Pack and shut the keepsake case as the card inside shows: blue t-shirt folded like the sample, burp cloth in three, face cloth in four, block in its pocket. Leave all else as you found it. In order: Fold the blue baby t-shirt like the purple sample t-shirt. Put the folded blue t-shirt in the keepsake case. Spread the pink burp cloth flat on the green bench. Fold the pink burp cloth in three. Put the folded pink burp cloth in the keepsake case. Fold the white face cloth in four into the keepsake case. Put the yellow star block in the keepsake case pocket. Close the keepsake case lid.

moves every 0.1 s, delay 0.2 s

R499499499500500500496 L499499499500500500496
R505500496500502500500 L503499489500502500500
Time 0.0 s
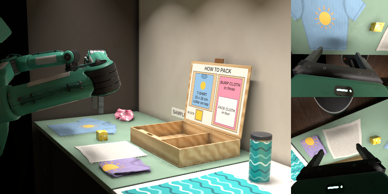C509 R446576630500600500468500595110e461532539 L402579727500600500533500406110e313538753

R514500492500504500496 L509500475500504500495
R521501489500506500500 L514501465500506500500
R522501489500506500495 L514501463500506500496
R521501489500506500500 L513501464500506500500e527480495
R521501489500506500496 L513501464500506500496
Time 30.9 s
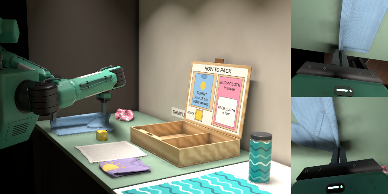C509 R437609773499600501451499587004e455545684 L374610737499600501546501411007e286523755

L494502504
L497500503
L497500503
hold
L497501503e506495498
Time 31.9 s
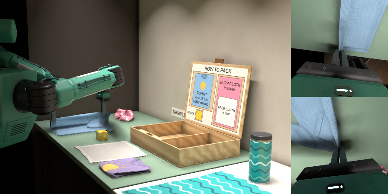C509 R436608773500600501451499587004e455545684 L374610736500600501546501411007e287522755

R504491492 L503492492499500500500 B500500500
L502494496
hold
R499500501 L499500501500500500500
hold
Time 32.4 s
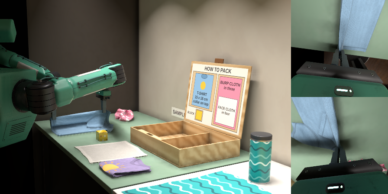C509 R437606771500600501451499587004e459543681 L374608735500600501546501411007e289521754

hold
hold
hold
hold
Le503493497
L498501500e508476489
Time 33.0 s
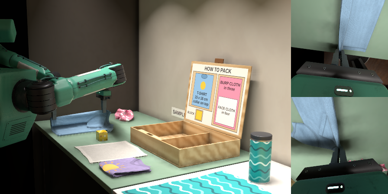C509 R437605771500600500451500587004e459543681 L375608735500600501546501411007e289521754

Le514463481
L499497496500500500500e517461477
L499497497e519464475
Le521467474
Le522470473
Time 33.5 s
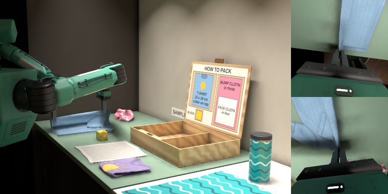C509 R437606772500600500451500587004e459543681 L375608735500600501546501411007e294507747

Le523474473
L499499499e517483480
Le508494492
hold
hold
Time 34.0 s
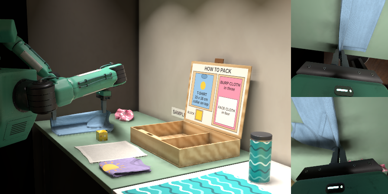C509 R437606771500600500451500587004e459543681 L375608735501600501546501411007e305491732

hold
R497504503 L497503504500499500500e496510511
R495510508 L494508509e490518519
R494514511 L493511512499498500500e488522522
R494513510 L493510512e487523521
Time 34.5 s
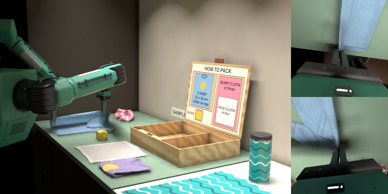C509 R437606772500600500451500587004e459543681 L374609735500600501546501411007e304492733

R495511509 L494509511499499500500e487523520
R495511508500500500500 L494509509499499500500e488522518
R496507505 L496505505e493515512
L498501501500499500500e498507505
L500499499
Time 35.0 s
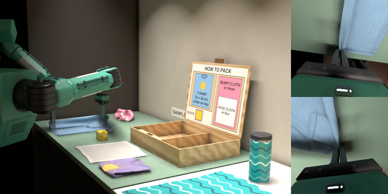C509 R434614778500600500451500587004e453548687 L371615742500600499548499412007e297502743

hold
hold
hold
R500499500
hold
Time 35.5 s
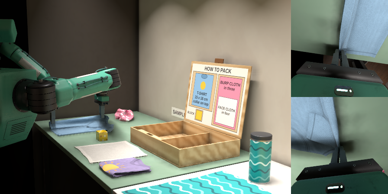C509 R433615778500600500451500587004e452549687 L371615743500600499549499413007e296504744

hold
R500499499
L500499500
hold
L499499499e505497497
Le513487489
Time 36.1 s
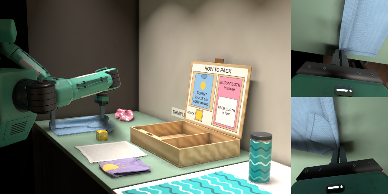C509 R434615778500600500451500587004e452549688 L371615743500600499549499413007e296504744

Le519482483
Le521482481
Le516488486
hold
hold
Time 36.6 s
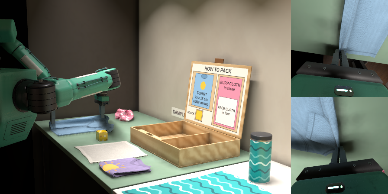C509 R434615778500600500451500587004e452549688 L371615743500600499549499413007e303496737

R499500500 L498501500
R496504504 L496505505e495511510
R494509509 L493510510e489519518
R492513511 L491513513e486522521
R492512511 L491512512e487522519
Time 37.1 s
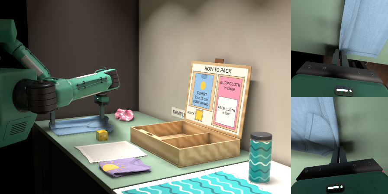C509 R433616780500600500451500587004e451550688 L370617744500600499549499413007e304496737

R495506506 L494507506e492515511
Le498507504
hold
hold
hold
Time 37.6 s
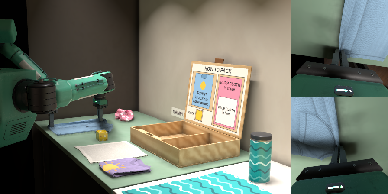C509 R430621784500600500451500587004e445553692 L367621749500600499549499413007e298503743

R499499501500500500510 L499500501500500500503e498506505
R498499502500500500513 L498499502500500500511e494509507
R497499502 L498498502e493509507
R497498501500500500509 L498498502500500500508e493509507
R499497501 L499498501e493509507
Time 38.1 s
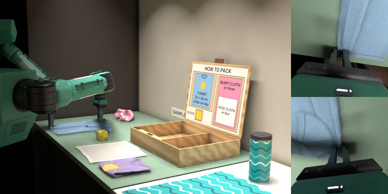C509 R430621785500600500451500587017e444554693 L367621750500600499549499413018e297504745

R499496500 L499497500e493509506
R499490499 L500490500e489508506
R500482498500500500504 L500481499501500500504e484508506
R499474497 L500473498e480509507
R498470496 L500470498500500500503e480511507
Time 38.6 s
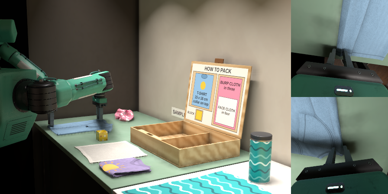C509 R429618785500600499451500587030e443553694 L366618750500600499549499413030e292508747

R499470494 L502473496e485511506
R501473489500500500505 L505477494e492509505
R500474483 L506480492e500502501
R499476478 L508481488500500500505
R501476471 L512481483
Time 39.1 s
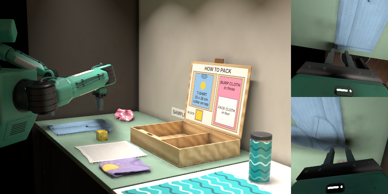C509 R430602781500600500451500587035e446545691 L369603748500600500549500413033e283511750

R504474463500500500505 L516481477
R504473456 L520482473
R504475456 L519484473e521491493
R502485472 L512491483e514494495
R500495490 L504497495499500500503e506500499
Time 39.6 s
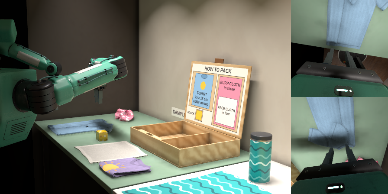C509 R431589763500600500451500587040e461535677 L376594737500600500549500413038e289506747

L499500501
hold
hold
hold
hold
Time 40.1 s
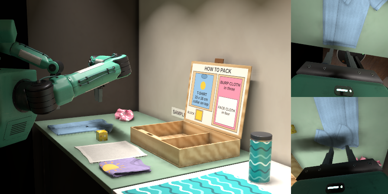C509 R431587759500600500451500587040e465532672 L378593735500600499549499413041e292505745

R503503490500495500500 L502503495502493500500
R506507481500490500500 L506507489504485499500
R508508477500489500500 L508508485504482499500
R507508477500489500500 L507507486504482500500
R506509479500489500500 L506508488504483500500e521489489
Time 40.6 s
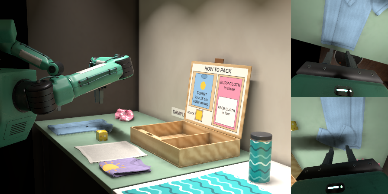C509 R433589753500600500443500582040e468533669 L380595731501600503561502421041e295503744

R506510481500488500500 L505508489504483500500e521489488
R506510482499488500500 L505508489504482500500e521492488
R505510482499489500500 L505509489504482499500e521494488
R504510483500489500500 L505508490504483499500e520494488
R504510483500489500500 L504508491504483500497e521494487
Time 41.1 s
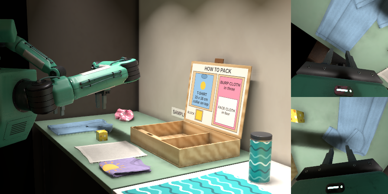C509 R437595743500600500426500568040e476536660 L384600725498600510584507446041e306497737

R503510485500489500500 L504509491504483500497e521495487
R503511486500489500500 L504509491504482499500e521496487
R503511487500489500500 L503509492504482499500e520497487
R502511488500488500497 L502509493503483500500e521498486
R501511490500488500500 L502509494503483500500e520499486
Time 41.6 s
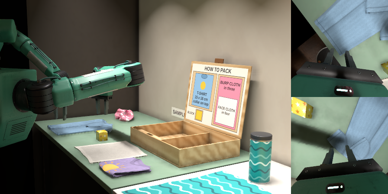C509 R439601734500600500414500551040e481539653 L387605720495599516597508478038e317493729

R501511491499489500500 L502509494504483499500e520501488
R501512491499489500500 L502509494504482499500e517506495
R500512492500489500500 L501509495504482499500e514511502
R500513493500491500500 L501510495504484499500e511514505
R499514493500492500500 L501510495505486498500e511514505
